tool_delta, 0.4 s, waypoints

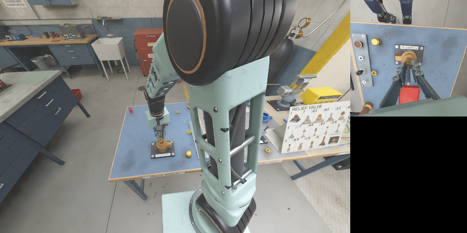R -79 539 375, 0 100 0, -91 0 -42, 17. Base. Camera 1576, 0 72 70, 100 0 0

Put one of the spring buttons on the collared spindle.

R500500508500500501491 B500500500
